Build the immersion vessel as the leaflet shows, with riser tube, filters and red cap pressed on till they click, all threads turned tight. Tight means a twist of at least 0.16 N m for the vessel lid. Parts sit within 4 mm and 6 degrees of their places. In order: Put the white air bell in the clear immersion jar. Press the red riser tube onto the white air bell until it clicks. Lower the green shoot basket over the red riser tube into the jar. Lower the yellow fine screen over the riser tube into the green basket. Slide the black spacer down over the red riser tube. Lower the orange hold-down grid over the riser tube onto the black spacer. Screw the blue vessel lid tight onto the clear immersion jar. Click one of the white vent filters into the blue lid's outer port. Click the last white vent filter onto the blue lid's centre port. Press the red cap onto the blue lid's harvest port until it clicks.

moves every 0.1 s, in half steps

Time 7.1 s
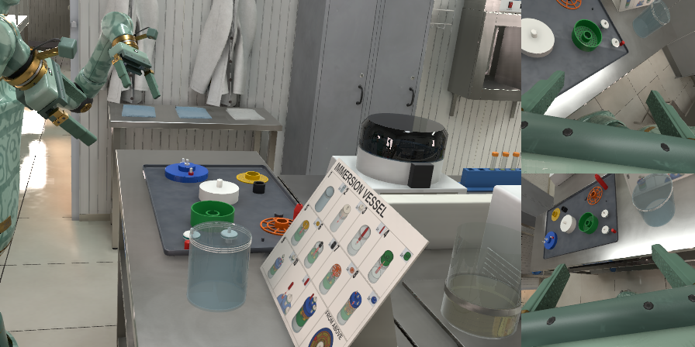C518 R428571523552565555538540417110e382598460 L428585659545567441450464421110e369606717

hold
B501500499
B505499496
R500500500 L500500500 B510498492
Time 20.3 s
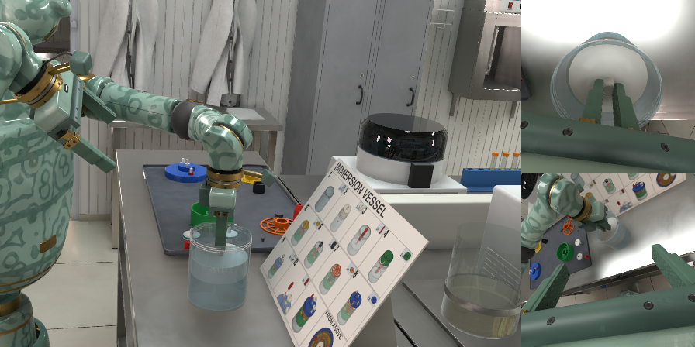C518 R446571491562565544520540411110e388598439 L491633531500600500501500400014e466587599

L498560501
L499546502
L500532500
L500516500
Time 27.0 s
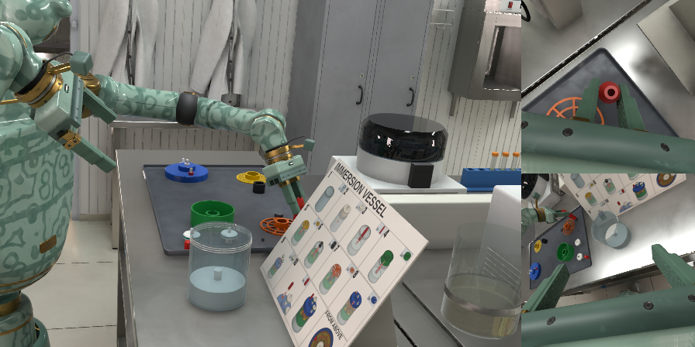C518 R446571491562565544520540411110e388598439 L536637606544584468441501419024e457597670

L494416492500514500500
L488406482500518500500
L482404470499520502500
L472410453500522500500
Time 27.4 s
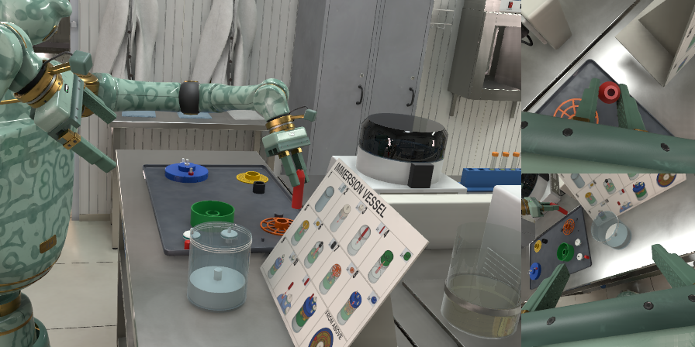C518 R446571491562565543520540411110e388598439 L533617601539584462430500428024e459589669

L464422438500522500500
L457440425500520500500
L453454418500518500500
L450466413500518500500
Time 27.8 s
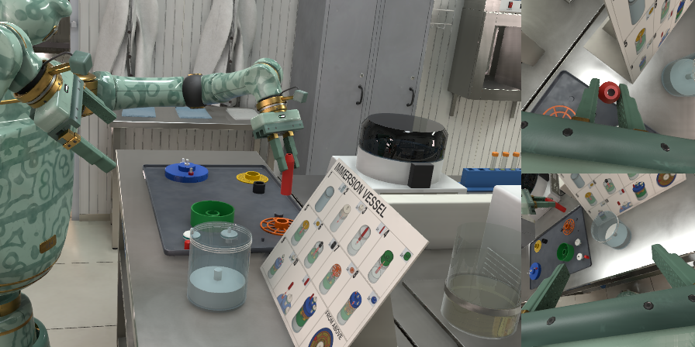C518 R446571491562565543520540411110e388598439 L524605585534584457421501439024e463583663

L446474410499518502500
L447480408499518502500
L445484408498518499500
L445490409498518499500
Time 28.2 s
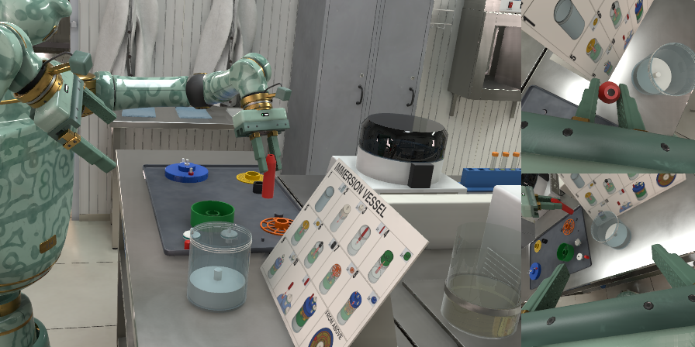C518 R446571491562565543520540411110e388598439 L512602565527584453413500450024e467580653

L445492408498520499500
L445498408500520500500
L445502409500518500500
L445506409500518500500
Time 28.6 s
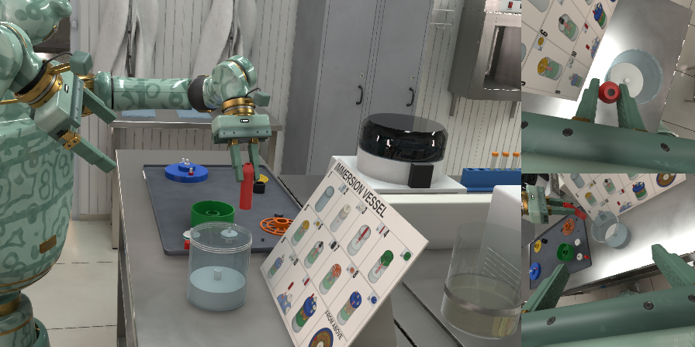C518 R446571491562565543520540411110e388598439 L501602545520584450407500463024e470579640

L448510413498518499500
L457512425498514499500
L464510442500510500500
L480504469500506500500
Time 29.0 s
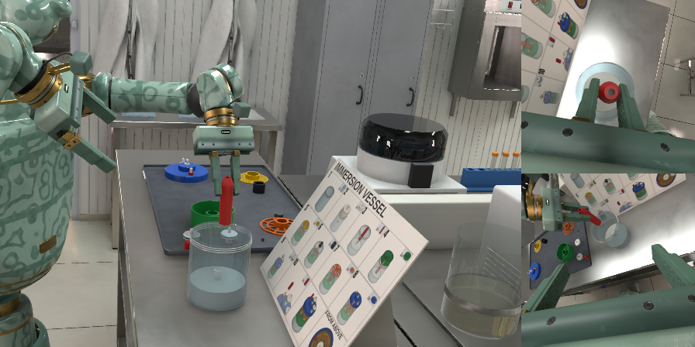C518 R446571491562565543520540411110e388598439 L492604531515584448404500472024e472580628

L492500492
hold
hold
L497524497
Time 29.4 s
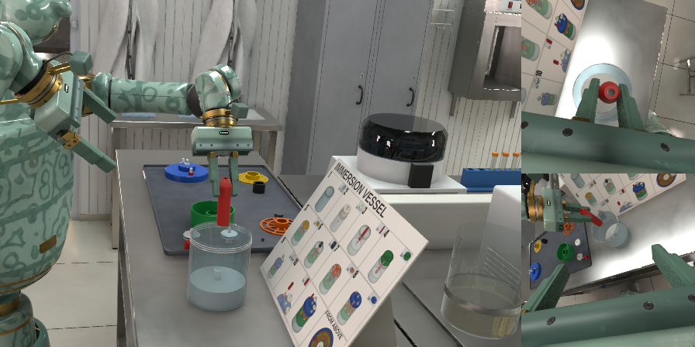C518 R446571491562565544520540411110e388598439 L492605530515584448404500472024e472580627

L493548494
L495564496
L498570499
L498570501
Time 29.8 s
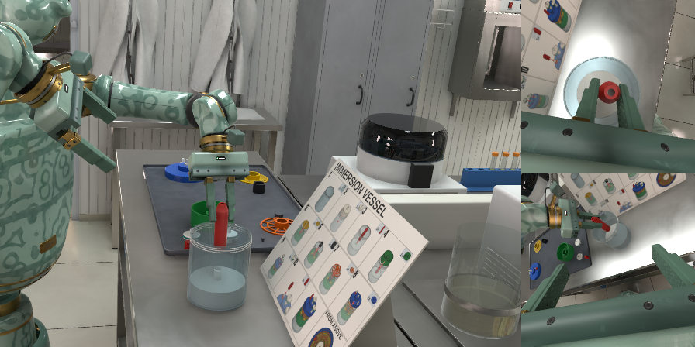C518 R446571491562565544520540411110e388598439 L491619530515584448404500472024e472587627

L498566501
L498550501
L499534502
L500524500
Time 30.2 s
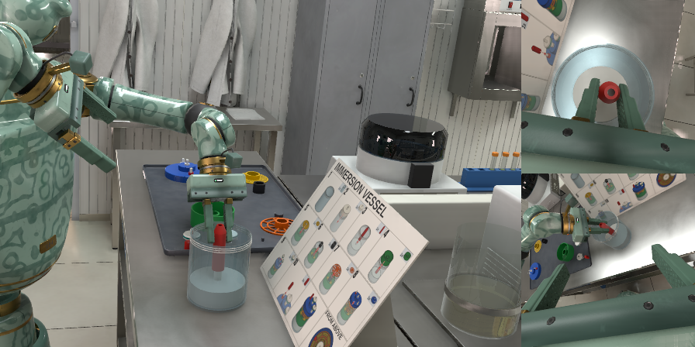C518 R446571491562565544520540411110e388598439 L491629530515584448404500472024e471594628

L500522500
L498524499
L499526502498502499500
L499526502
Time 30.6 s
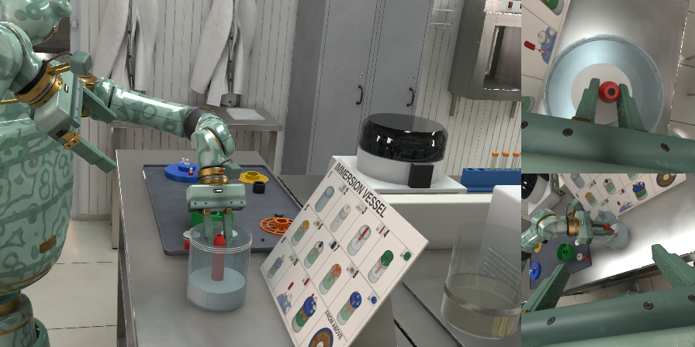C518 R446571491562565544520540411110e388598439 L491634530515584447404500473024e470597629

L499524502
L498532499
L498538499
L496540499
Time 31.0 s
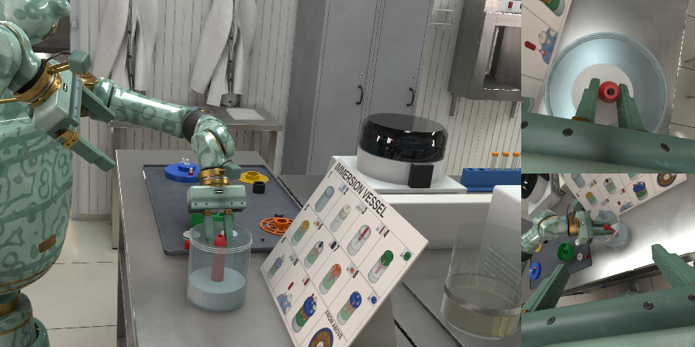C518 R446571492562565543520540411110e388598439 L492634530516582445404500472024e470599630

L496540499506500502500
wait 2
L496528499
L496516499
L496504499
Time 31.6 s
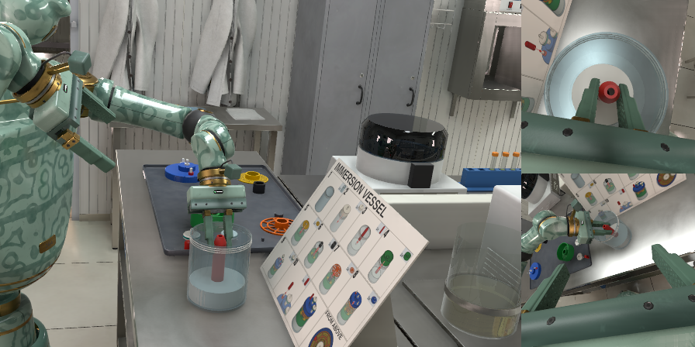C518 R446571491562565543520540411110e388598439 L492634530516582446404500472024e470599630

L496492499
L496490499
hold
hold
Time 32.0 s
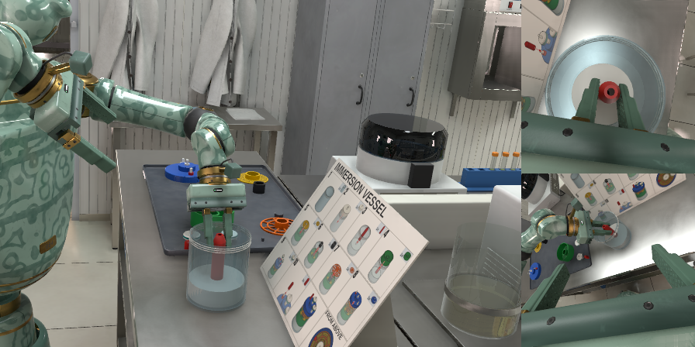C518 R446571491562565544520540411110e388598439 L491633530515584448404500473024e471597629

hold
L500504500
L498508499
L498506501
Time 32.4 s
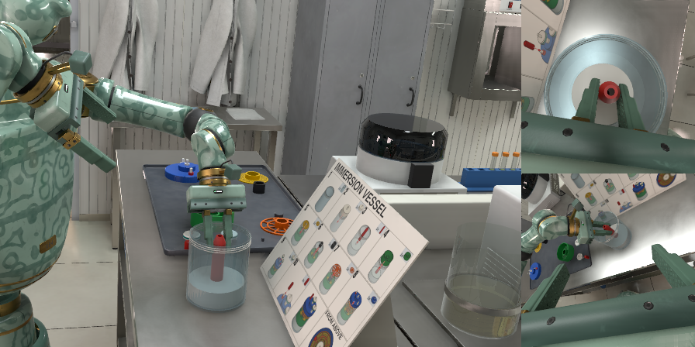C518 R446571491562565544520540411110e388598439 L491634530515584448404500472024e470597629

hold
hold
hold
L500500500502500501522
L500496500
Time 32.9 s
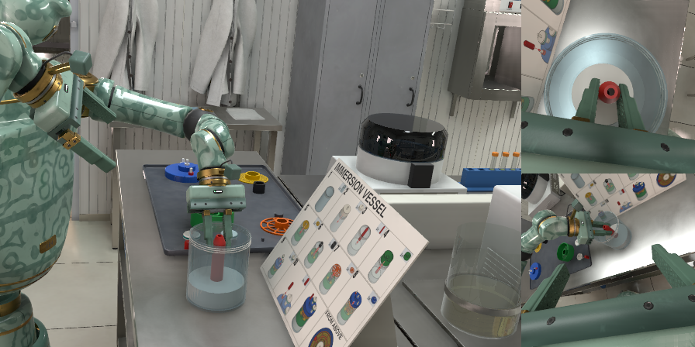C518 R446571491562565544520540411110e388598439 L491634530515584447404500472028e470598629

L500472500
L499444502
L499424504
L497418510500498500500
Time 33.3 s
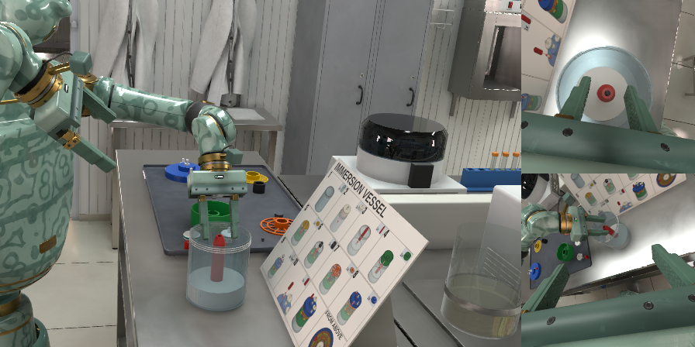C518 R446571491562565544520540411110e388598439 L491624530515584448404500472046e471592629

L497434532500496500500
L494460557502494501500
L491482583502492501500e493498571
L488496601501490502500
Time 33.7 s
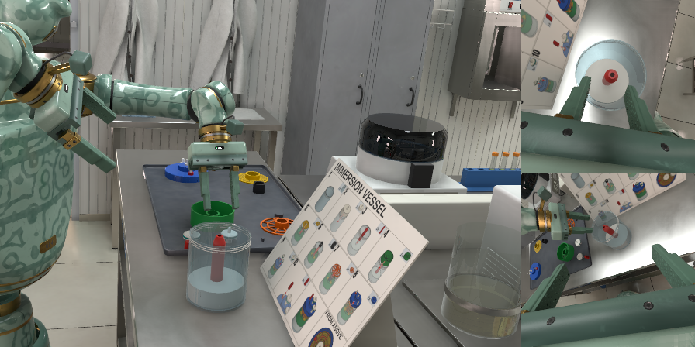C518 R446571491562565544520540411110e388598439 L490614541518584449405501468046e471586638

L488504609501490502500
L489504611504490501500
L487504611504488501500
L487504611503488503500
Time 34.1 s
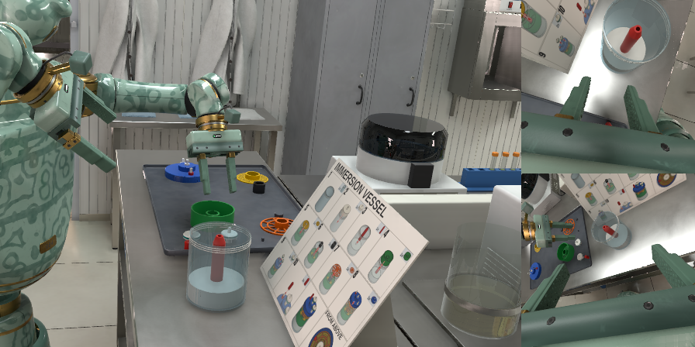C518 R446571491562565544520540411110e388598439 L488615564521585452408501461046e465587659

L487504611503490503500
L487504611503490503500
L487504611503488503500
L487506613503488503500
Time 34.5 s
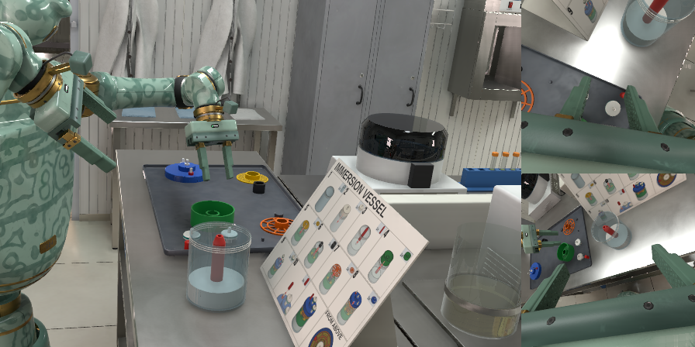C518 R446571491562565544520540411110e388598439 L485615588524586455412500453046e452587679

L487506611504490501500
L488510609504490501500
L490524603503488503500
L491542591501486502500
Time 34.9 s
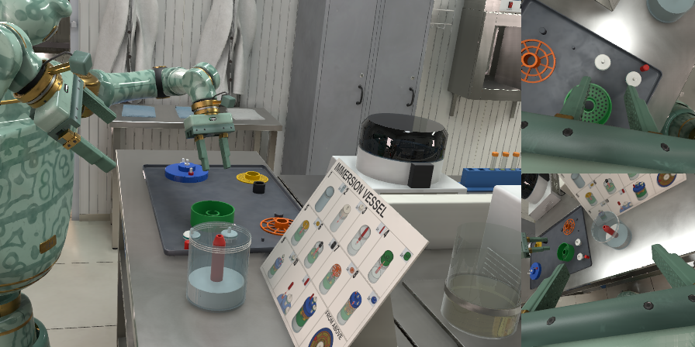C518 R446571491562565544520540411110e388598439 L483618611527587459416500446046e433584694

L493562571501486502500
L493576548503488503500
L495576526503490503500
L499564510502492501500
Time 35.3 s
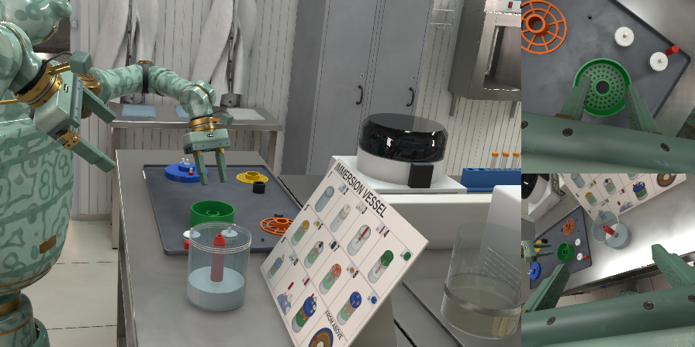C518 R446571491562565544520540411110e388598439 L482633622529588463421500439046e422583699

L499538504
L498512501
hold
hold
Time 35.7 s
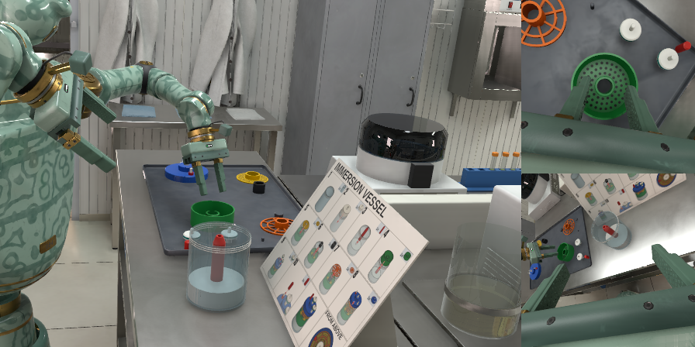C518 R446571491562565544520540411110e388598439 L482638622530588463422500437046e422584700

hold
L500500500
L500504500507500504508
L500512500517500513500
L502518499524500519500
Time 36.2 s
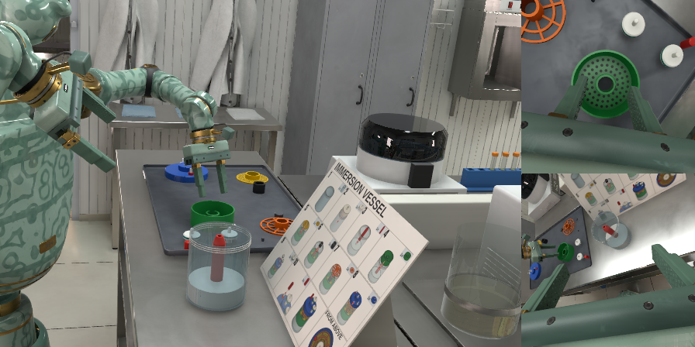C518 R446571491562565543520540411110e388598439 L482639622524592470422500437054e425585698

L502520499527500522500
L500520500528500520500
L500518500528500520500
L500520500528500520500e558508458
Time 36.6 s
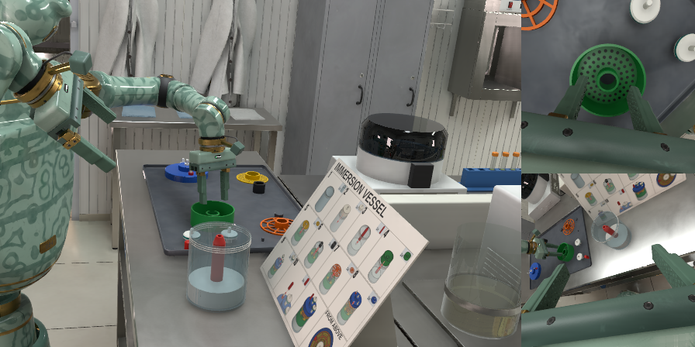C518 R446571491562565543520540411110e388598439 L482644622509599489422500437054e438590691

L500524500526498520500
L500528500519500514500
L498530501509500507500
L498528501
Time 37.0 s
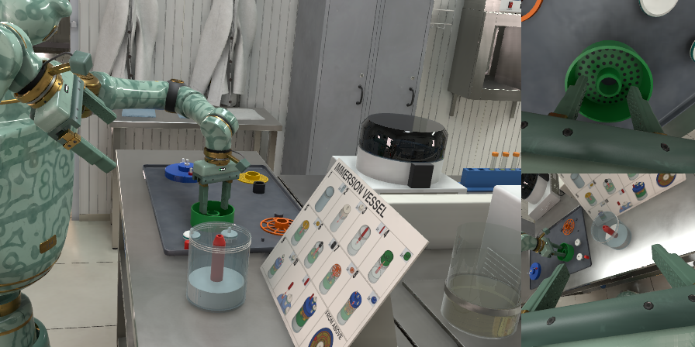C518 R446571491562565543520540411110e388598439 L482650622500600500422500437054e446592684

L498528501
L500522500
L500510500
hold
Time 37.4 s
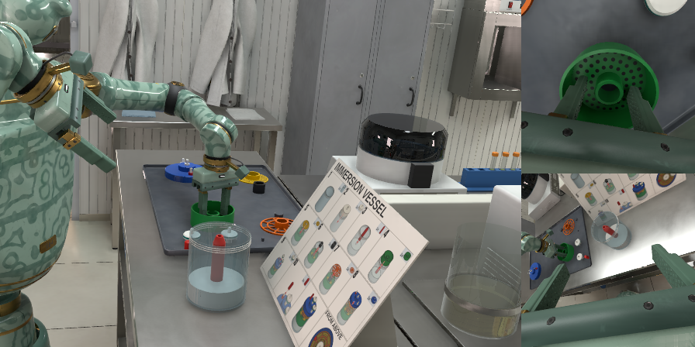C518 R446571491562565544520540411110e388598439 L482654622500600500422500437054e446593684

hold
L498498499500500500460
L500500500500500500460
L500500500500500500465
hold
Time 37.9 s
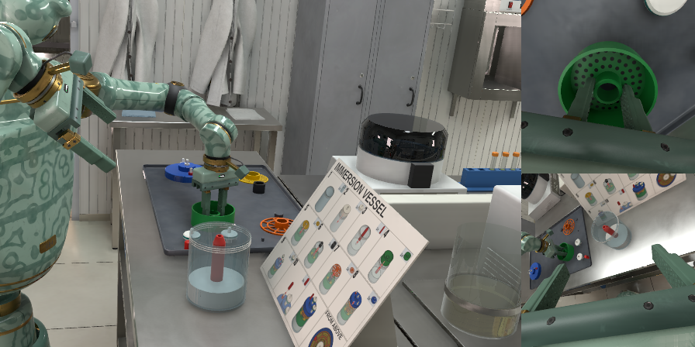C518 R446571491562565544520540411110e388598439 L482654622500600500422500437035e446593684

L498496499
L500480500
L500458500500498500500
L501434498500488500500
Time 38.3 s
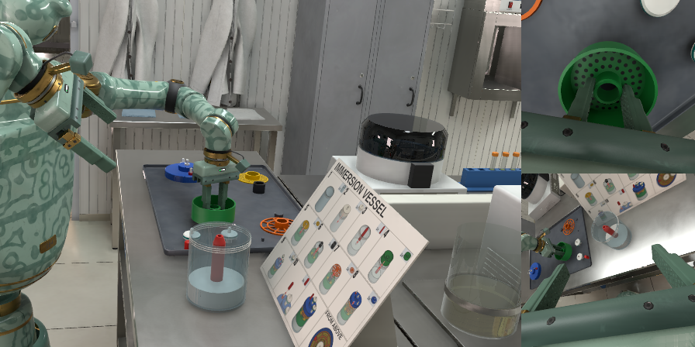C518 R446571491562565544520540411110e388598439 L482648622500600500423500436035e446592684

L500418494500478500500
L501408484502472501500
L502406471502468501500
L506412458500464500500
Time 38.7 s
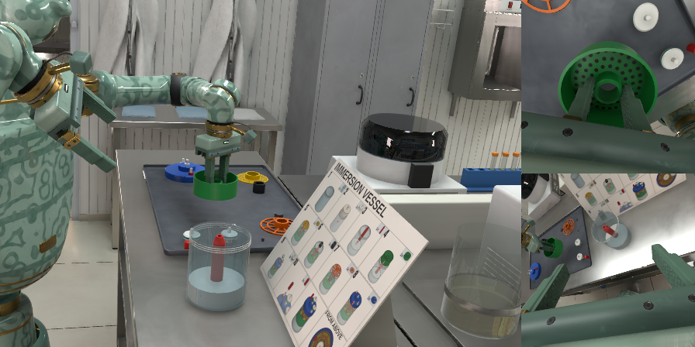C518 R446571491562565543520540411110e388598439 L483629617500600500439500421035e449586682

L507424446500462500500
L506440433500464500500
L508452421501464498500
L509464409501466498500
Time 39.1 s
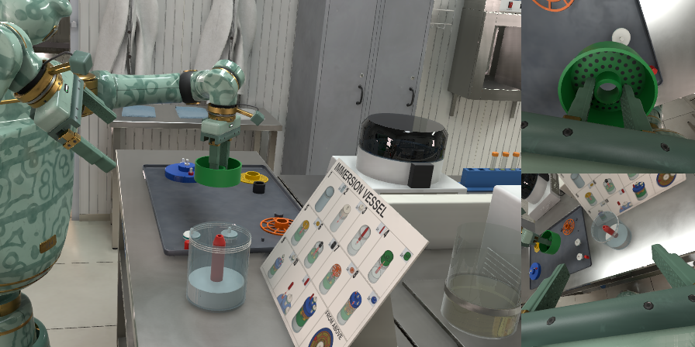C518 R446571491562565543520540411110e388598439 L484617602500600500463500407035e459582670

L509476403500468500500
L510488399498468499500
L508496398499470498500
L508500398499472498500e528494408
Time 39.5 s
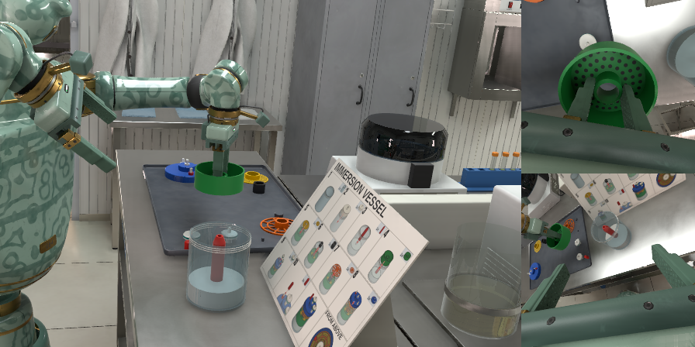C518 R446571491562566543520540411110e388598439 L486614581500600501485500401035e468580650

L509500401499472498500e521490410
L507500415499476498500e514494421
L506500435498482499500e507500438
L503498466e503502468
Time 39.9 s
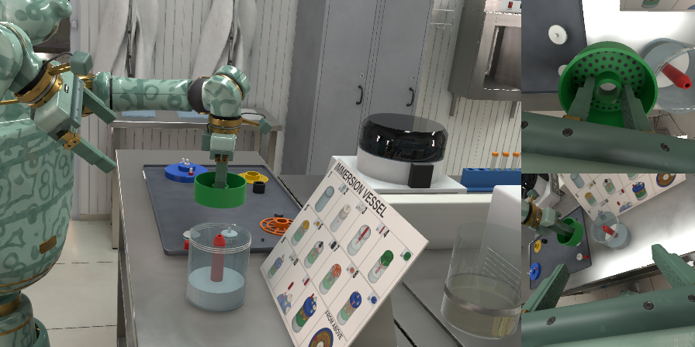C518 R446571491562565543520540411110e388598439 L488614564499600500501500400035e471579633

hold
L500500500501500498500
hold
L500500500500500500500
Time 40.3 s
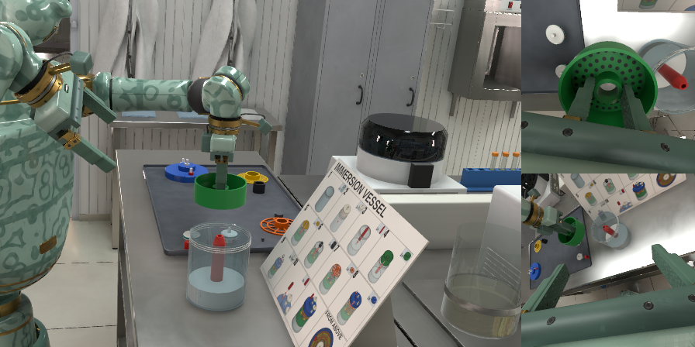C518 R446571491562565544520540411110e388598439 L488615564500600500501500400035e472579631

L501498498
L502498478
L504498449
L506498421
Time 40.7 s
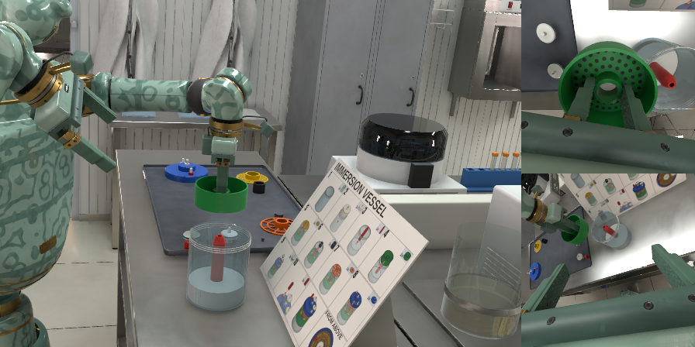C518 R446571491562565543520540411110e388598439 L489614556499600500501500400035e472578626

L509498403
L509498401
L508500407499500498500
L506504427
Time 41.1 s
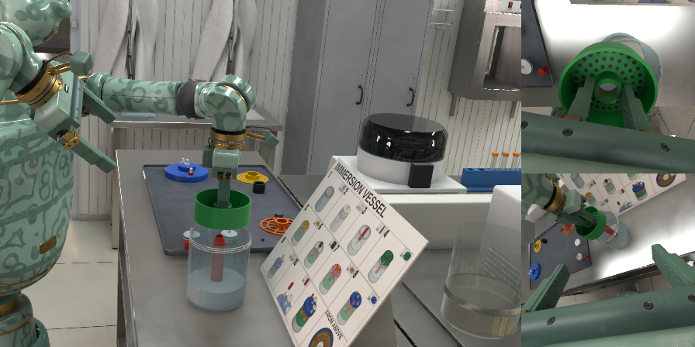C518 R446571491562565543520540411110e388598439 L491615536499600501501501400035e468576605

L503512451
L503520476
L500526492
L498528499
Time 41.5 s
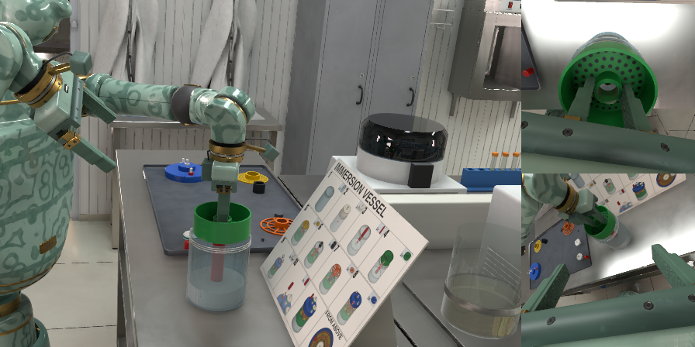C518 R446571491562565543520540411110e388598439 L491619531500600500501500400035e466577598

L499530502
L499540502
L500552500
L498560499
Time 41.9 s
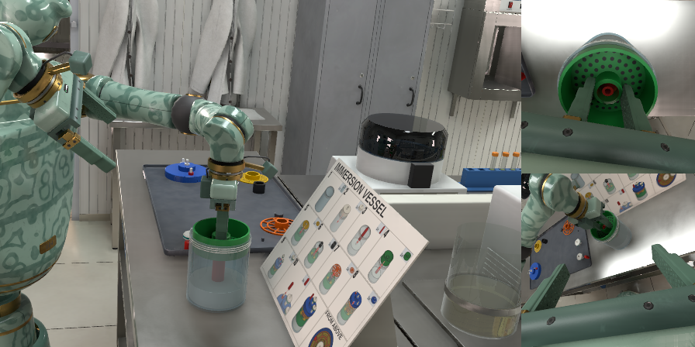C518 R446571491562565544520540411110e388598439 L491629531500600500502500400035e467583598

L498562499
L498558501
L499554502
L499542502
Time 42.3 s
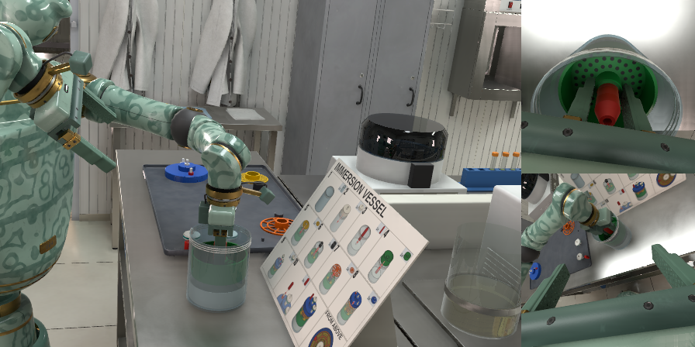C518 R446571491562565544520540411110e388598439 L491642532500600500502500400035e466591599

L500530500
L498514499
hold
hold
hold
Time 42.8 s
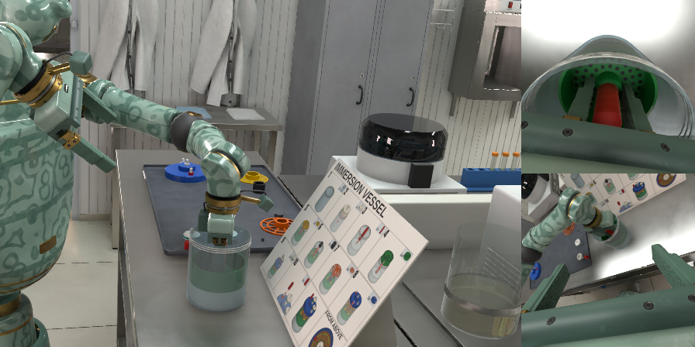C518 R446571491562565544520540411110e388598439 L491645531500600500502500400035e466594599

L499500502500502500527
hold
L499498502
hold
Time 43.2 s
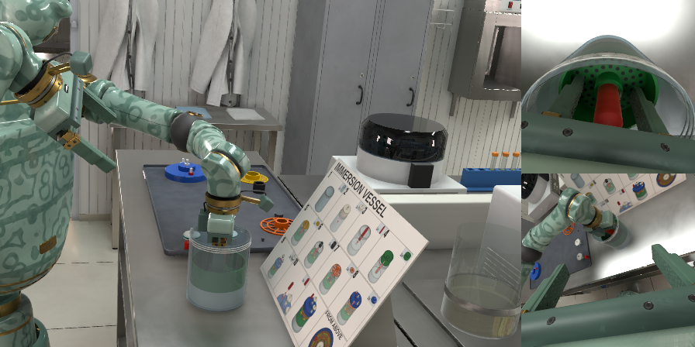C518 R446571491562565544520540411110e388598439 L491645532500600500501500400062e466594599

L500482500
L500456500
L500430500
L498410501
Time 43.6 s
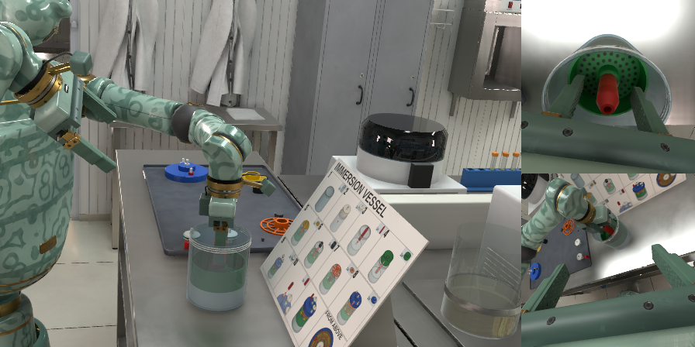C518 R446571491562565544520540411110e388598439 L491634531500600500501500400062e467588599

L499404504500498500500
L499408510
L502430530501498498500
L505458557501498496500
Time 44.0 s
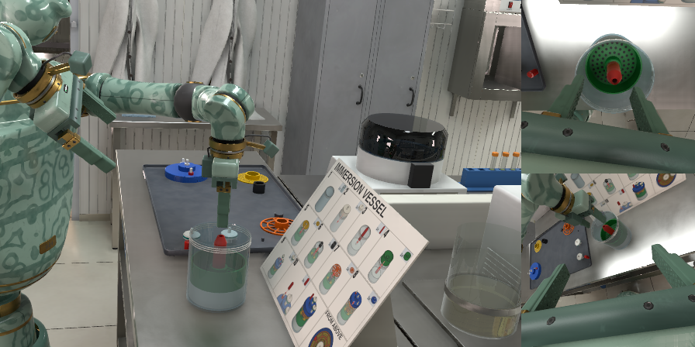C518 R446571491562565544520540411110e388598439 L491617536501600500502500400062e467576602

L506484583502498494500
L507500602502498494500
L508508610500498494500
L507510614500498494500e506520610
